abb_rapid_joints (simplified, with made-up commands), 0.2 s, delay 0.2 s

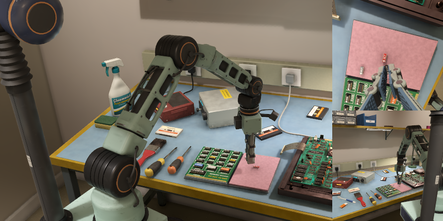R joints 0 48 -8 84 8 49 35, 598 -58 886, -1 0 -100, -72 -70 0, 7. Torso joints 378. Base. Camera -585 -769 1815, 65 60 -46, 63 -77 -10
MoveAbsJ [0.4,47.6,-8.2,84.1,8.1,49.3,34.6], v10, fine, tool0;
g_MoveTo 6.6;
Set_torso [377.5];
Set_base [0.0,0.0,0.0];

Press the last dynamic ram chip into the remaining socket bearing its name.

MoveAbsJ [-8.9,51.4,-12.5,77.9,12.2,52.5,57.3], v200, fine, tool0;
g_MoveTo 0.0;
Set_base [-0.1,0.0,0.0];
